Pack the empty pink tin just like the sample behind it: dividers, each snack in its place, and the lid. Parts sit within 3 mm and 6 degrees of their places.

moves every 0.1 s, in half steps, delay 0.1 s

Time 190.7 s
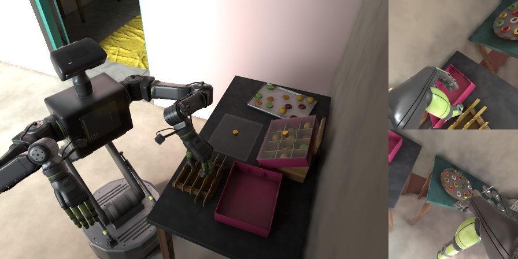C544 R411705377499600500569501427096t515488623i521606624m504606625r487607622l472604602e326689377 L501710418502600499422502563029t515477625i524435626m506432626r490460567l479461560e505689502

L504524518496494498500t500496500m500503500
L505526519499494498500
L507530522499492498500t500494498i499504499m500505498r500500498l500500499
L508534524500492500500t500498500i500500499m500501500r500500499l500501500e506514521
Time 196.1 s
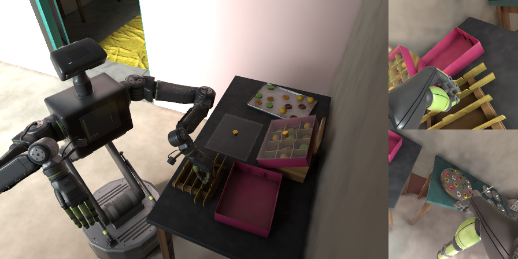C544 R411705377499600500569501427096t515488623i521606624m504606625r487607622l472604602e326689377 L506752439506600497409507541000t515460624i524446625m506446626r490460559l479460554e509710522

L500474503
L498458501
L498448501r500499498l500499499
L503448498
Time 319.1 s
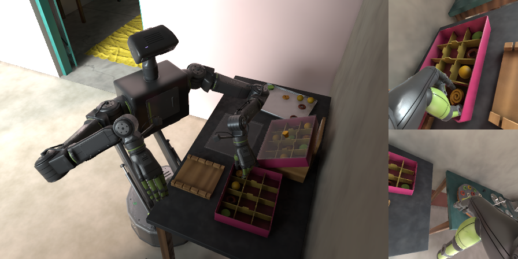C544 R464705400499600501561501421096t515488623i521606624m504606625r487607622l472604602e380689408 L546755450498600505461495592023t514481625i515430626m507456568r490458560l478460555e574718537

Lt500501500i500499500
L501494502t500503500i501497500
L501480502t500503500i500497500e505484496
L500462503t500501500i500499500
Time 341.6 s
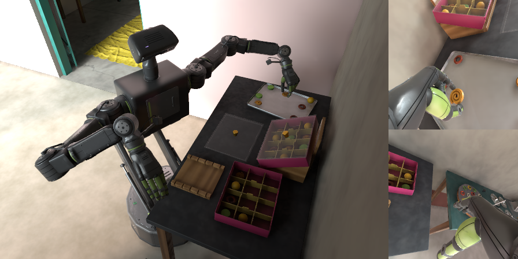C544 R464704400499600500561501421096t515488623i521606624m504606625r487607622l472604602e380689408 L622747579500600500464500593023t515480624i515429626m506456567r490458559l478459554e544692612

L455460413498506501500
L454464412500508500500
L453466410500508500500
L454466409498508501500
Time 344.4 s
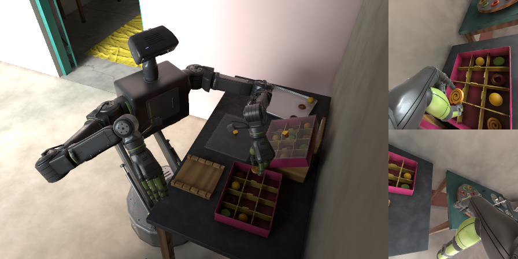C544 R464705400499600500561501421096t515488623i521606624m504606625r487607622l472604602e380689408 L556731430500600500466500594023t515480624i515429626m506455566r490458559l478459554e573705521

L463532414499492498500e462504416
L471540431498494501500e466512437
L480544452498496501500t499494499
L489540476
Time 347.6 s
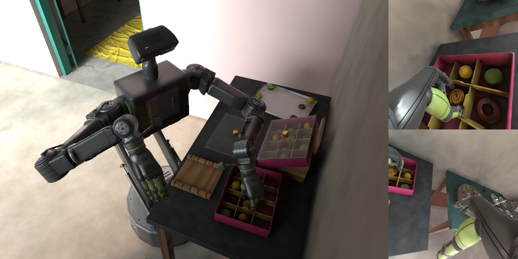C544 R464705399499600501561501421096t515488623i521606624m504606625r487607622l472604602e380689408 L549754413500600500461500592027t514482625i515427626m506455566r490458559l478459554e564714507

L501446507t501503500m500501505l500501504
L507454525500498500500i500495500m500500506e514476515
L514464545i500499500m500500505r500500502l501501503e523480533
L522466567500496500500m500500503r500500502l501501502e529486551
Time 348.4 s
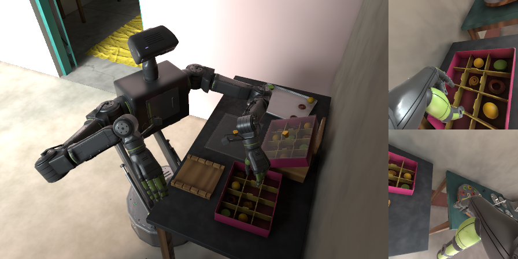C544 R464705400499600501561501421096t515488623i521606624m504606625r487607622l472604602e380689408 L556737434500600500457501590032t515485624i515421626m506456574r490459564l479461559e574707528

L530470601500496500500r500501501
L530472601501496502500
L532474599501496502500r500501501
L532476599500496500500
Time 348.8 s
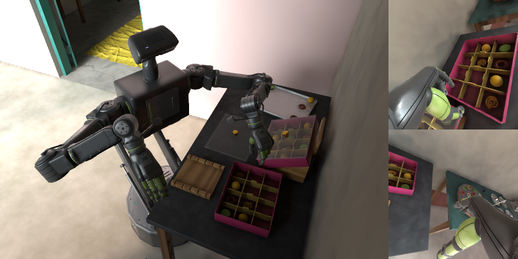C544 R464705400499600501561501421096t515488623i521606624m504606625r487607622l472604602e380689408 L563730456500600499454500589031t515485624i515421626m506456574r490459565l478461559e577704550

L530478601502496499500
L530482601503496500500
L532484602
L532488602500498500500
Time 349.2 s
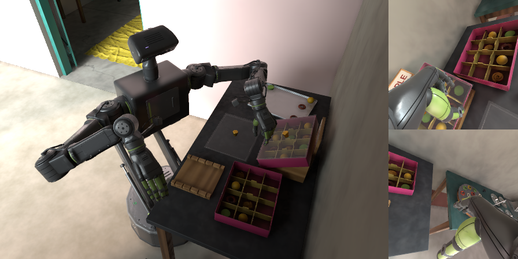C544 R464705400499600501561501421096t515488623i521606624m504606625r487607622l472604602e380689408 L569727476500600500452500588031t515485624i515421626m506456574r490460566l478461559e575701568

L530492601500496500500
L530496601
L530502601500498500500
L532508599500496500500e419472594
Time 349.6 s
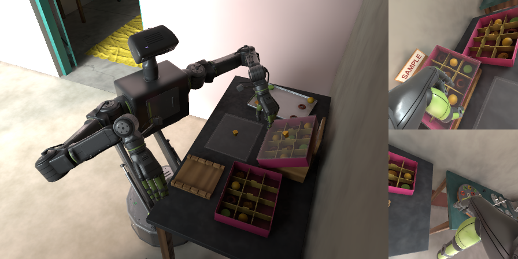C544 R464705400499600501561501421096t515488623i521606624m504606625r487607622l472604602e380689408 L576725501500600500450500587031t515485624i515421626m506456574r490460566l478461559e558692599

L532514599
L534516598500496500500
L532518599
L532516599500496500500
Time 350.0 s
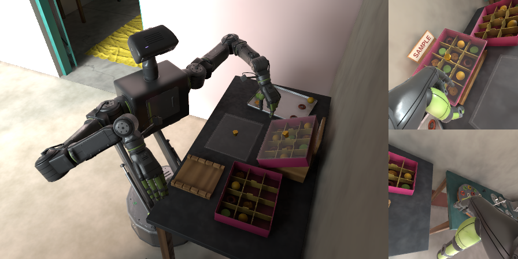C544 R464705400499600500561501421096t515488623i521606624m504606625r487607622l472604602e380689408 L583729523500600500448500585031t515485624i515421626m506456574r490460566l478461559e539687615

L532516599500496500500e433500535
L531518598503496500500e442512530
L531518598503496500500
L532516597
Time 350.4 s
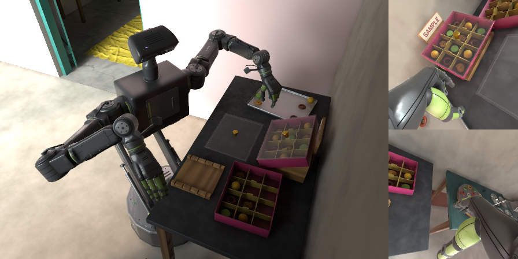C544 R464704400499600500561501421096t515488623i521606624m504606625r487607622l472604602e380689408 L590733546500600500445500584031t515485624i515421626m506456574r490460566l478461559e526689621

L534518598502498499500
L532518597502496499500
L531516598
L531518598502496499500
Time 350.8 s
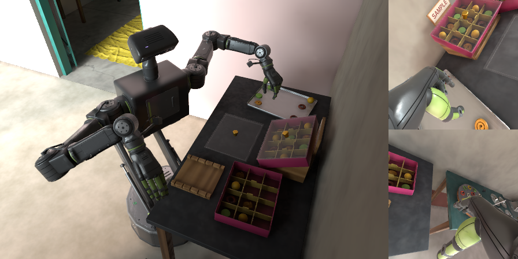C544 R464705400499600500561501421096t515488623i521606624m504606625r487607622l472604602e380689408 L597737568500600500443500582031t515485624i515421626m506456574r490460566l478461559e519692624

L531518598
L532518597502498499500
L531520595501496502500
L530520593501496502500
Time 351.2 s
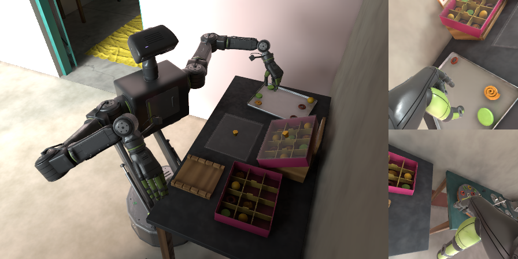C544 R464704400499600500561501421096t515488623i521606624m504606625r487607622l472604602e380689408 L602741588500600500442501581031t515485624i515421626m506456574r490460566l478461559e518695624

L530520591
L526520576502498499500
L521518560
L511518534
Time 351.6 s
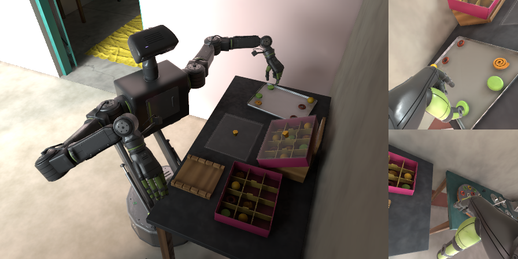C544 R464704400499600500561501421096t515488623i521606624m504606625r487607622l472604602e380689408 L609746609500600499440501580031t515485624i515421626m506456574r490460566l478461559e525699622

L503518513502498499500
L500512500
hold
hold
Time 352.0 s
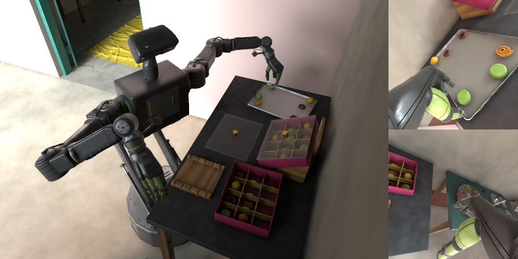C544 R464704400499600500561501421096t515488623i521606624m504606625r487607622l472604602e380689408 L610750612500600500439500579031t515485624i515421626m506456574r490460566l478461559e525700622

hold
hold
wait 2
L498496494
hold
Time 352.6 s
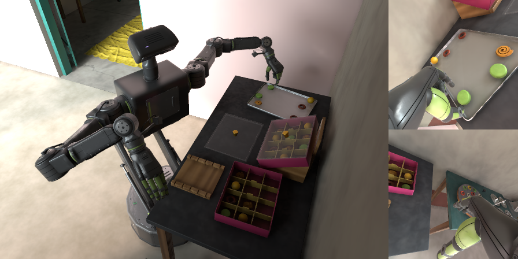C544 R464704400499600500561501421096t515488623i521606624m504606625r487607622l472604602e380689408 L610750612500600500439500579031t515485624i515421626m506456574r490460566l478461559e525700622

hold
hold
L500512497
L499526496
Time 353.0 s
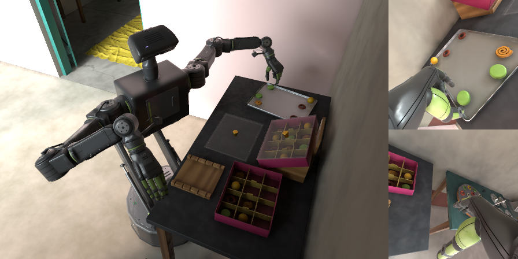C544 R464704400499600500561501421096t515488623i521606624m504606625r487607622l472604602e380689408 L610751612500600500439500579031t515485624i515421626m506456574r490460566l478461559e525701622

L499530496
L500530497t500496500i500504500
L500522497m500500499
L499512496m500500501
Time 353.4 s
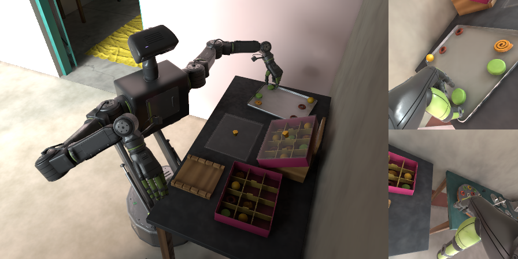C544 R464704400499600500561501421096t515488623i521606624m504606625r487607622l472604602e380689408 L610757612500600500439500579028t515483624i515423626m506456574r490460566l478461559e525703622

L498504497t500496499i500504499m500500499
Lt500501500i500501500m500500501
Lt499500500
Lt500497500i500504500
Lt500496500
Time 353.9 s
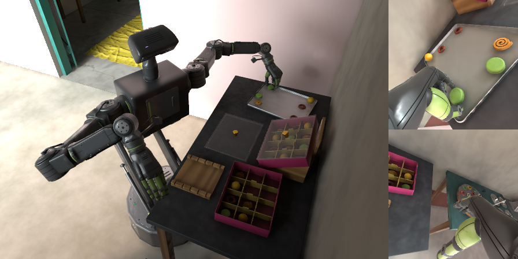C544 R464704400499600500561501421096t515488623i521606624m504606625r487607622l472604602e380689408 L610758611500600500439500579025t515481624i515425625m506457574r490460566l478461559e525704622

Lt500496500i500505500
Lt500500501i500502500
Lt500497499i500504499m500500499
Lt500495499i500505499m500500497r500500497l501500497
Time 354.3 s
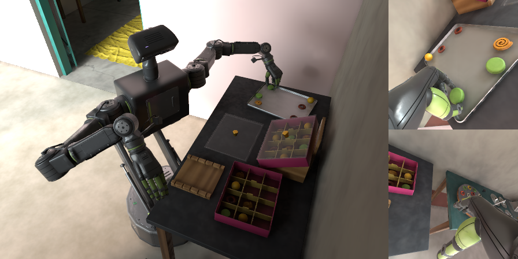C544 R464704400499600500561501421096t515488623i521606624m504606625r487607622l472604602e380689408 L610758611500600500439500579021t515478625i515429626m506457574r490460566l478461559e525704622

Lt500493499i500506499
Lm500500497r500500497
Lm500500497r500500497l500500498
Lm500500497l500500498
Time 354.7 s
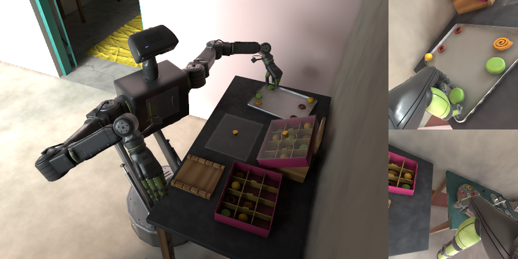C544 R464704400499600500561501421096t515488623i521606624m504606625r487607622l472604602e380689408 L610758611500600500439500579019t515477624i515430625m506457571r490460562l479461556e525704622

Li501506499m500500497r500499498l500499498
L500496497
L500482497
L499468496m500499499r500499499
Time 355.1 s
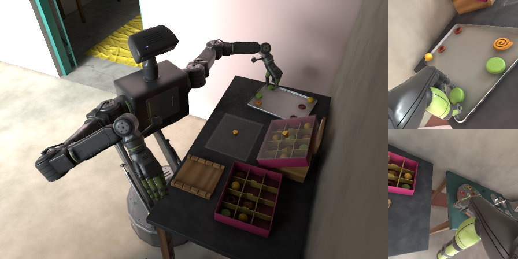C544 R464704400499600500561501421096t515488623i521606624m504606625r487607622l472604602e380689408 L610758611500600500439500579019t515477624i515430625m506457567r490459560l479460554e525703622

L492466481
L486468460500502500500
L479464438500504500500
L476464420500504500500
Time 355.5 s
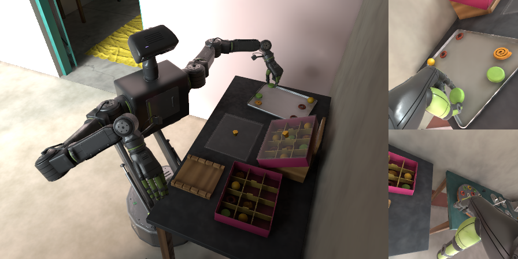C544 R464704400499600500561501421096t515488623i521606624m504606625r487607622l472604602e380689408 L608751606500600500440500580019t515477624i515430625m506456567r490458559l479460554e522700623

L473464410500504500500
L470464404500504500500
L469464402498504501500
L469466402498504501500
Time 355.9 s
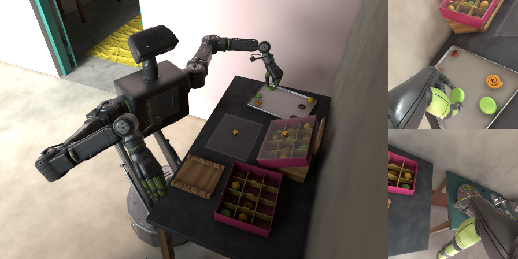C544 R464704400499600500561501421096t515488623i521606624m504606625r487607622l472604602e380689408 L603744588500600500442500582019t515477624i515430625m506456567r490458559l479460554e519696624

L469468402498504501500
L469468402500506500500
L469470402
L469470402498504501500
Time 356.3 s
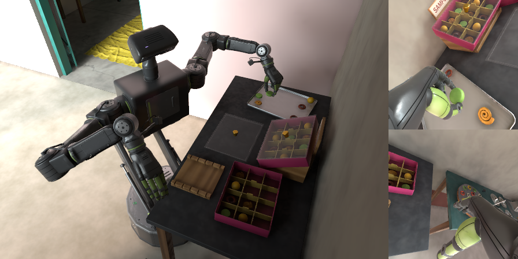C544 R464704400499600500561501421096t515488623i521606624m504606625r487607622l472604602e380689408 L596736564500600501445500584019t515477624i515430625m506456567r490458559l479460554e522690623

L471472401498504501500
L470474399498504501500e545494483
L468474401500504500500
L469476402500504500500
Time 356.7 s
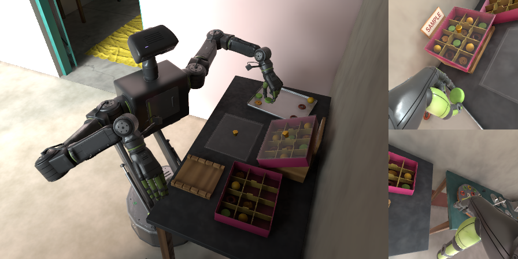C544 R464704400499600500561501421096t515488623i521606624m504606625r487607622l472604602e380688408 L589731542500600500448500585019t515477624i515430625m506456567r490458559l479460554e531688619

L468480401
L470482399498502501500
L470490404
L471496411500502500500
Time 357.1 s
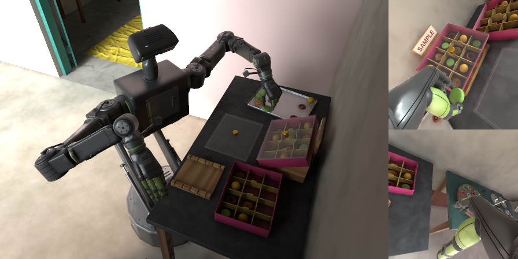C544 R464705400499600500561501421096t515488623i521606624m504606625r487607622l472604602e380688408 L583727520500600500450500586019t515477624i515430625m506456567r490458559l479460554e547688610

L470500409500504500500
L470502407500506500500
L469504402500506500500
L468504401499504498500
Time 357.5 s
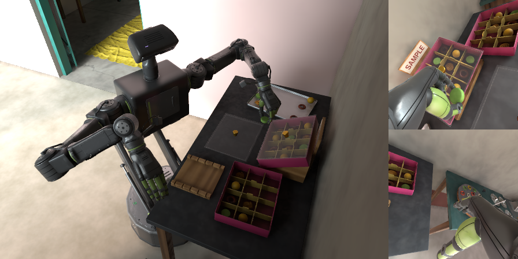C544 R464705400499600500561501421096t515488623i521606624m504606625r487607622l472604602e380688408 L577727500500600501452499588019t515477624i515430625m506456567r490458559l479460554e563694593

L467504399497504500500
L468504401500504500500
L468504401500504500500
L466506402500504500500
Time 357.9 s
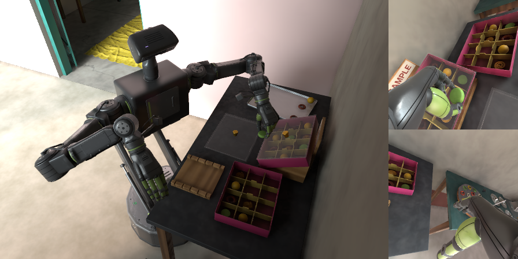C544 R464705400499600500561501421096t515488623i521606624m504606625r487607622l472604602e380688408 L571729480500600500455500589019t515477624i515430625m506456567r490458559l479460554e573701574

L466506402499504498500e518514390
L466508402499504498500
L468510403499504498500
L468514403499504498500
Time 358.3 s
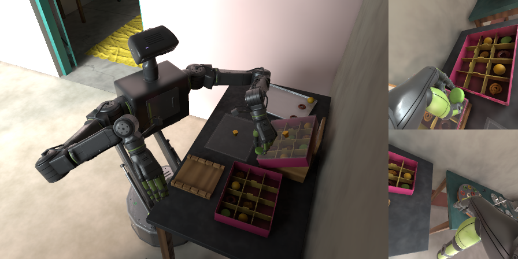C544 R464705400499600501561501421096t515488623i521606624m504606625r487607622l472604602e380689408 L564731455500600500458500591019t515477624i515430625m506456567r490458559l479460554e577706543

L469522405499504498500
L470526409
L475536426500502500500
L483542445498502501500
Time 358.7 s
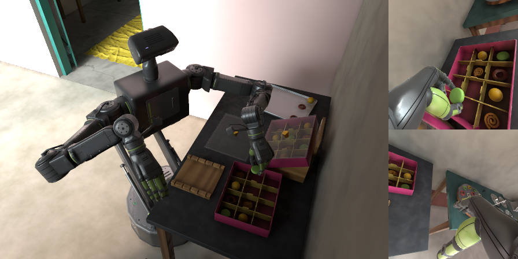C544 R464705399499600500561501421096t515488623i521606624m504606625r487607622l472604602e380689408 L557737434500600501460500592019t515477624i515430625m506456567r490458559l479460554e573709523

L491538472497502500500
L497528492
L501514502
Lt501494499i500505499l500500499
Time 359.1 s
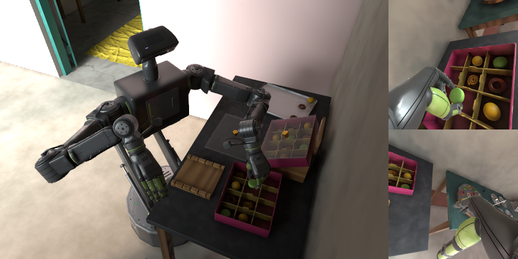C544 R464705400499600501561501421096t515488623i521606624m504606625r487607622l472604602e380689408 L555745428500600500461500592019t515477624i515430625m506456567r490458559l479460554e571713521

hold
L500498503
hold
hold
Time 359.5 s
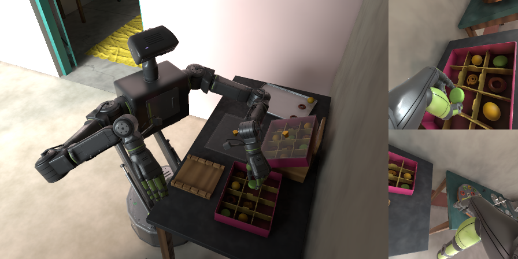C544 R464705400499600501561501421096t515488623i521606624m504606625r487607622l472604602e380689408 L556745428500600500461500592019t515477625i515430625m506456567r490458559l478460553e571713521

L501498504
L501498507
hold
hold
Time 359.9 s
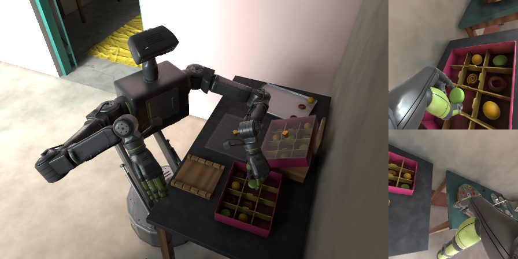C544 R464705400499600501561501421096t515488623i521606624m504606625r487607622l472604602e380689408 L556745428500600500461500592019t515477625i515430625m506456567r490458559l478460553e572713522

hold
L500514503
L498530504
L498542504e499514508
L500546503
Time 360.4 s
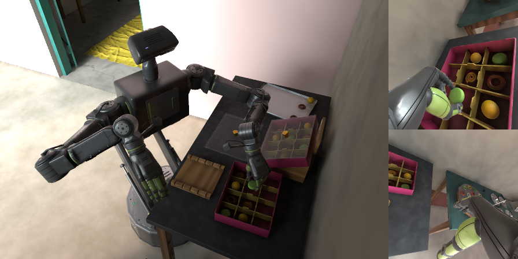C544 R464705400499600501561501421096t515488623i521606624m504606625r487607622l472604602e380689408 L555750429500600500461500592019t515477625i515430625m506456567r490458559l478460553e571715523

L501538502
L498528501
L498512501500500500500
hold
